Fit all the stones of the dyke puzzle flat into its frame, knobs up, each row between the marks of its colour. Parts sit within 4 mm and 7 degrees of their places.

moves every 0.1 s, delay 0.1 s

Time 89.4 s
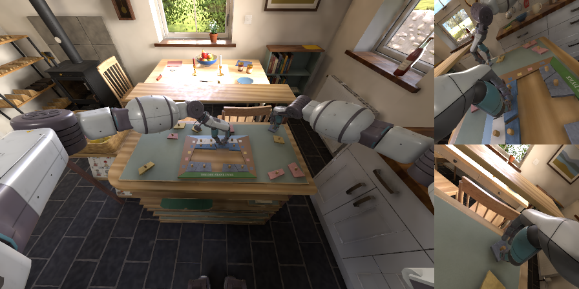C549 R589650426500600506501494600022t522538653i534580655m509579655e642572296 L507648387509599491403507476001t521454653i533433655m509434655e387569322 E500549

R500508500t500505500i500494500m500494500 L499502502
R500504499t500504500i500494500m500495500 L497502500
R500502499t500503500i500494500m500495500 L497501500
Rt500504500i500493500m500494500 L497501501
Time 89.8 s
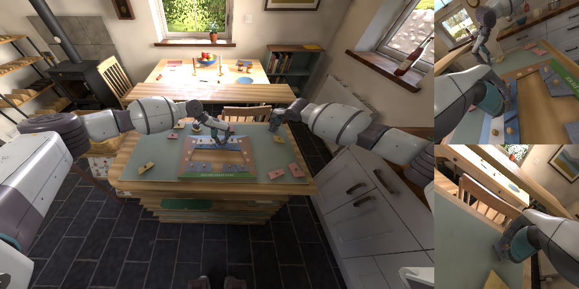C549 R589653426500600506501494600010t522543653i534574655m509572655e641574296 L506649387511599487403508476001t521454653i533433655m509434655e389572322 E500549

Rt500504500i500494500m500494500 L499504500502500501500
Rt500504500i500493500m500500499 L501505499504500503500
Rt500501499i499498499m500498499 L502505497506500504500
Rt500505498i499498498m499496498 L503505497508500505500
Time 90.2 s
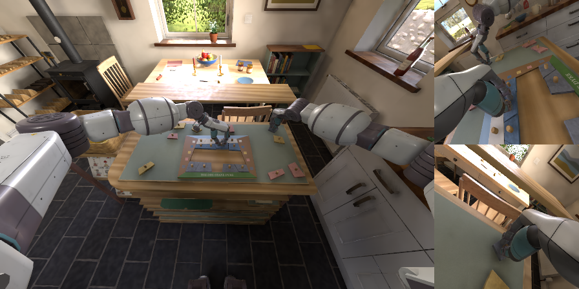C549 R589653426500600506501494600002t522545654i534567655m509570655e641574296 L506651387509599491403506476001t521454653i533433655m509434655e388571322 E500549

Rt500506498i499498498m499494498 L503506497506500504500
Rt500505498i500499499m499496498 L503504498504500503500
Rt500504499i500499500m500497499
Rt500503499 L500502500
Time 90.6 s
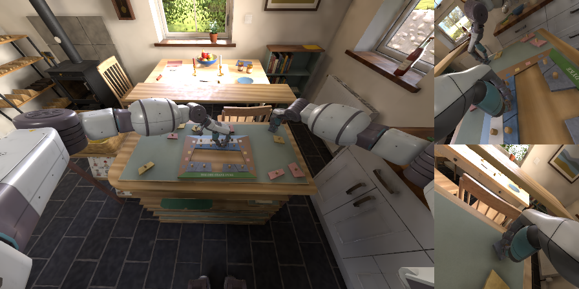C549 R589653426500600506501494600001t522546653i534567654m509568654e641574296 L507653386503600499403503476000t521454653i533433655m509434655e388569323 E500549

hold
hold
R500495501 L500503500t500495498i500502499m499501499
R500488500 Lt500502499i500495500m500495499
R496480497e505489499 Lt500509500i501490500m500487500
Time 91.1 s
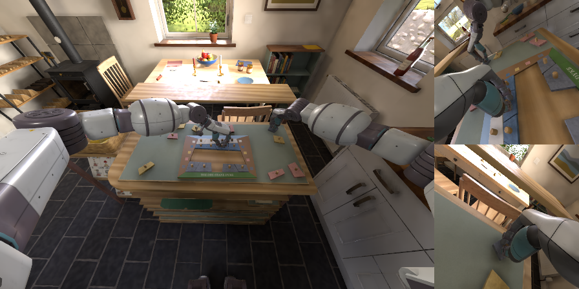C549 R589652426500600506501494600001t522546653i534567654m509568655e641574296 L507653386503600499403503476000t521454653i534433655m509434654e388569323 E500549

R489477491500498500500 Lt500511500i501489501m500487500
R478477483500496500500 L500501500t500512501i500489500m500489501
R468482474499493500500 L499499500t500510501
R459489467499492500500 L499493500t500508501i499497499m500498500e498493501
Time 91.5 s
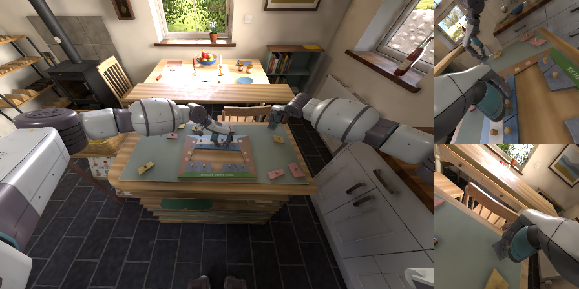C549 R583643421500600507497493600001t522546653i534567654m509568655e644570294 L507653386503600499403503476022t521463653i534421655m509420654e388569323 E500549

R453496463500491500500 L499486500
R451500460500490500500t500505499e504501494 L498479502501498500500t500499500
R452501460499490500500i499498499m500497498e502500496 L495477503501494500500t500497500
R452500460499490501500e500502499 L490475507500488500500
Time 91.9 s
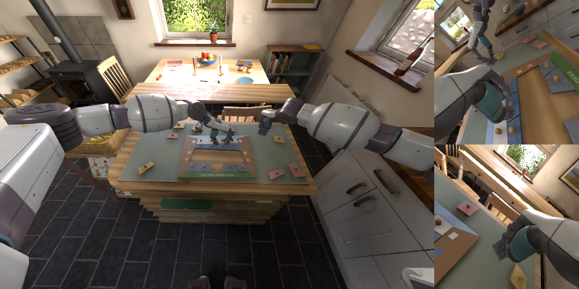C549 R564641405500600507483493598001t522546653i534567654m509568655e646570291 L506647387503600500403503474029t521468653i533419654m509419654e387565323 E500549

R451501460499490501500t500506498e498505500 L485477510500483499500t500498500
R451502460499490500500e497506502 L479485513500478499500
R451499461499490500500e494506505 L477490516501475500500
R452501460499490500500t500504499e493507507 L476497516501473500500
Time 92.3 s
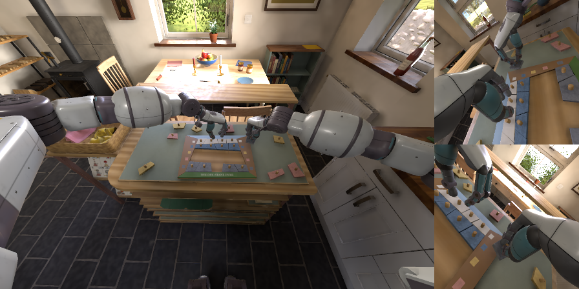C549 R543641388499600507469493595000t522547653i533567654m509568654e646572291 L499638392504600501414504450026t522466653i533419654m509419654e381557321 E500549

R452502460499490500500t500505499e491509508 L477500516501473500500
R451500461499490500500t500504499e488509511 L477500517501473500500
R451499461499490501500t500504499m500497499e486510512 L477500518501473500500
R451501461500490501500e484511513 L476502517501473500500
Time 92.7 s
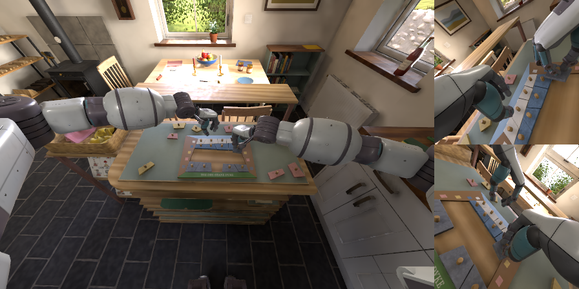C549 R523641372498600506456494590001t522546653i533567654m509568654e642575294 L489638399503600503440504420026t522466653i533419654m509419654e376557317 E500549

R453501462500490500500 L477502517501473500500
R457502465500490500500i500499500 L479500516501475500500
R463508469499492500500i500498500 L482502513501479501500
R474512478499495500500 L488502509501486501500
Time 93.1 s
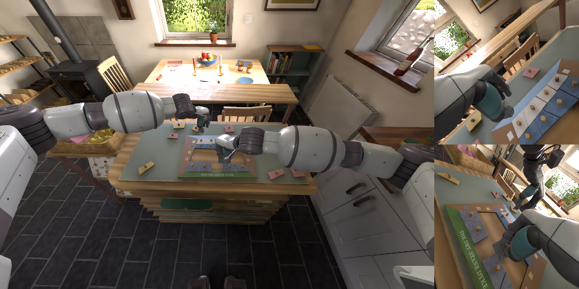C549 R505642356497600506444493583001t522546653i534567654m509568654e635580300 L480638406502600505473505404026t522466653i533419654m509419654e375561315 E500549

R484511487499497501500 L494500505500492501500
R493508494500498501500 L497501502500496501500
R498504498500499500500 L499501501500498500500
L499501500500499500500
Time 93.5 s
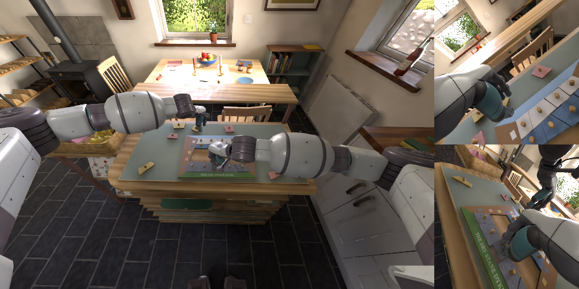C549 R498646351497600506441493580001t522546653i534567655m509568654e630586302 L477638408501600506483506402026t522466653i533419654m509419654e376563315 E500549

R500501500
hold
hold
hold
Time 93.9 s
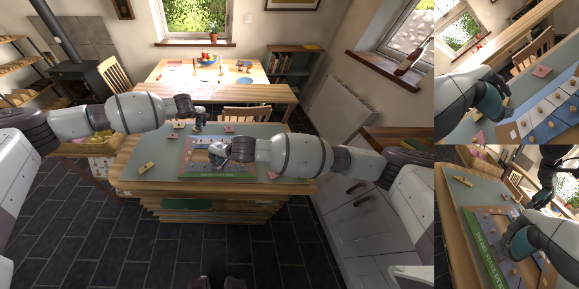C549 R498646351497600505441494580001t522546653i534567655m509568654e630586302 L477638408501600506484506401026t522466653i533419654m509419654e376563315 E500549

R501503500500500501500
R501506500501501501500
R501509500501501501500e501503498
R500509500
R501508499
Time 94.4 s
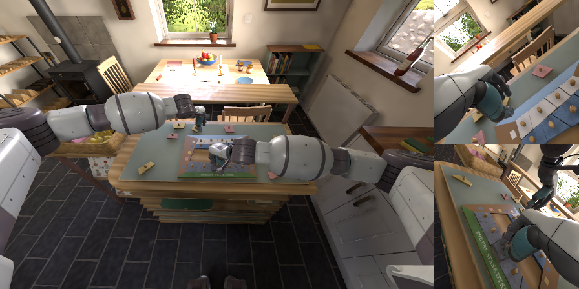C549 R498648351496600506441493581001t522546653i534567655m509568654e630587301 L477638408501600506484506401026t522466653i533419654m509419654e375563315 E500549

R500505498
R500504498
R500504499
R500504499
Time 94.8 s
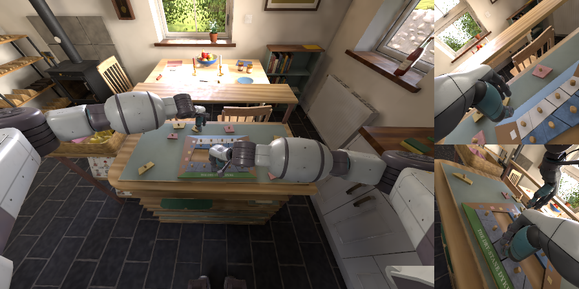C549 R499651350496600506441492581001t522546653i534566655m509568654e630588300 L477638408501600506484506401026t522466653i533419654m509419654e375563315 E500549

hold
Rt500505499
Ri499497499m499495499
hold
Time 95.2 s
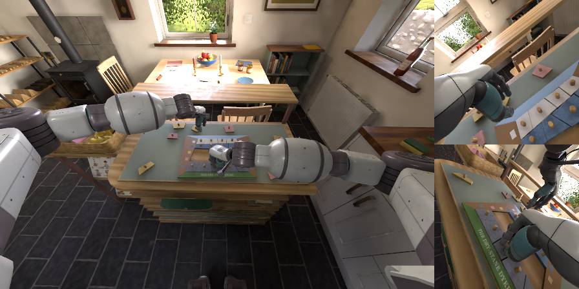C549 R499651350496600506441492581000t522547653i534567655m510568655e630588300 L477638408501600506484506401026t522466653i533419654m509419654e375563315 E500549

Rt500506498m499495498
hold
R500504500t500501499i500501500m500500499 L502500501
Rt499493500i501509500m500508500 L505500503500499500500
R500504500t499488500i500508499m500513500 L510501505
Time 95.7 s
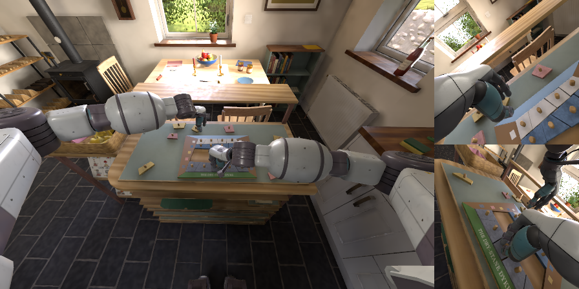C549 R499651350496600506441493581000t522547652i534567655m509568655e630588300 L477638408501600506484506401026t522466653i533419654m509419654e376563316 E500549

Rt499487501i500510499m500513500 L514502506500499500500e513500509
R501503500t500486502i499509500 L518503507500498500500e516500511
R501501500t500487502 L519502509
R501495499t500488502i500503501 L520504508500498501500
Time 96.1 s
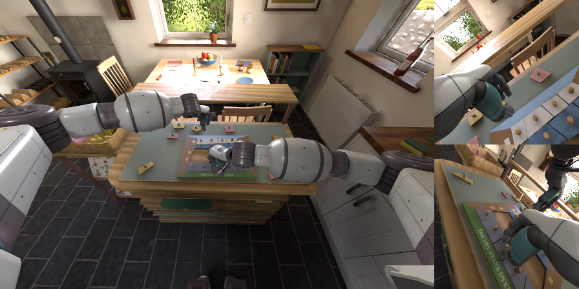C549 R499651350496600506441492581021t521539652i534579654m509581654e630588300 L483639411501600506487506401026t522466653i533419654m509419654e381564319 E500549

R502488499t500489502 L520503508500498500500
R507480500500502500500t500498500 L521502508501498500500
R516478500500504500500t500504500 L520502509501498500500
R530485499500507500500t500506499e522485485 L521504508500498500500e522502511
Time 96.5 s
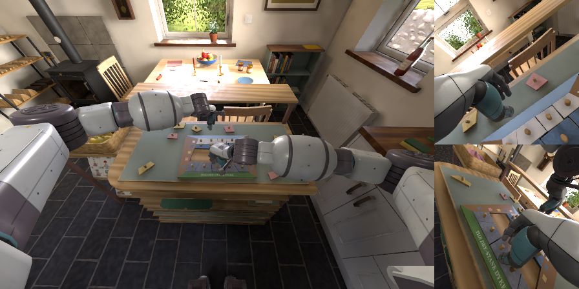C549 R501645350496600506443493582032t521529654i534581655m509582654e631586300 L492640414501600506489506401026t522466653i533419654m509419654e389566323 E500549

R545494499500510500500e530485474 L521504508500498500500
R558500499499513500500e536485464 L521503508501498500500
R565501498499514500500t500501500e539484457 L521503508501498500500
R568500498500515500500e538481454 L521503508500498500500
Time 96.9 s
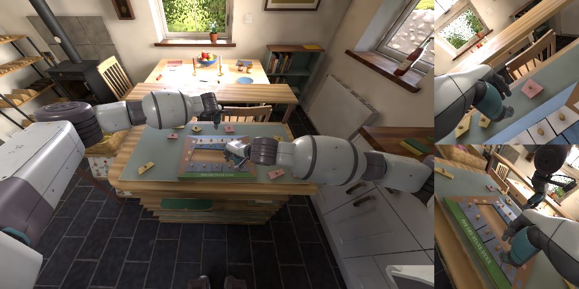C549 R520643350496600506456493590027t522534653i534581655m509582654e643580290 L500642417501600506492506400026t522466653i533419654m509419654e398567328 E500549

R568500498500516500500e535479454 L520503509500497500500
R568500498500516499500e531477455 L520503509
R567501498499515499500e527476456 L521503508500498500500
R567500499500515499500e524475456 L520502509501498500500
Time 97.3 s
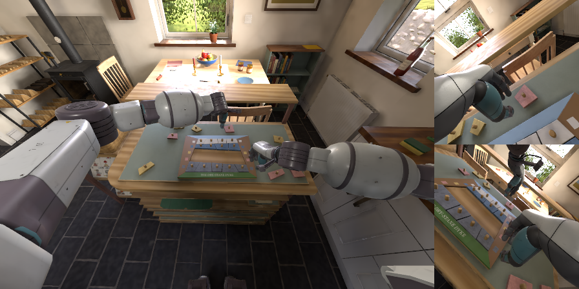C549 R549643349498600507477493597026t522535653i534581655m509582654e658571270 L509643421501600505495505400026t522466653i533419654m509419654e407569331 E500549

R568499499500516500500e521474457 L520503508501498500500
R568500498500516500500e518474459 L518505507500498500500
R567501498499515499500 L516504506
R560501499500513499500 L511504505
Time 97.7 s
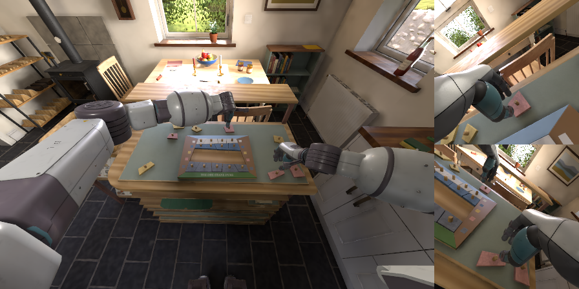C549 R578643349499600507500493600026t522535653i534581655m509582654e667560252 L517644424501600505498505400026t522466653i533419654m509419654e417570334 E500549

R552503499500512499500 L507508503501499500500
R537508499500509499500 L502510501
R521511499500505500500 L501509500
R510510500500502500500 L500506501
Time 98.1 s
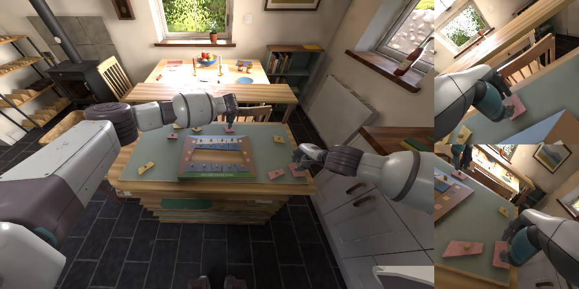C549 R597645348500600506514494599026t522535653i534581655m509582654e670553241 L520647425500600506499506400026t522466653i533419654m509419654e421572335 E500549

R504505500 L500504501
hold
hold
hold
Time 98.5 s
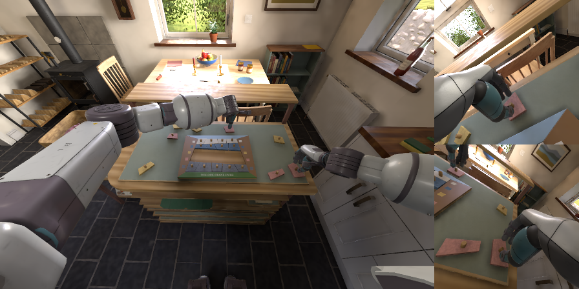C549 R599647348500600506516494599026t522535653i534581655m509582654e671553240 L520649425500600506499506400026t522466653i533419654m509419654e422573334 E500549

hold
hold
L500505500t500496500i500502500m500503500
L499509499t500494500i500504500m500504500
L499513499m500504500
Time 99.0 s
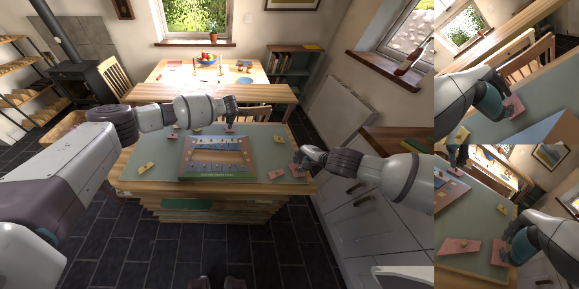C549 R599647348501600506516494599026t522535653i534581655m509582654e671553240 L520650425500600506499506400023t522464653i533420654m509420654e422573334 E500549

L500511500t500495500i500504500m500505500
L500509500t500495500i500504500m500504500
L500505500t500495500i500504500m500505500e502499501
L500502500t500495500i500504500m500505500
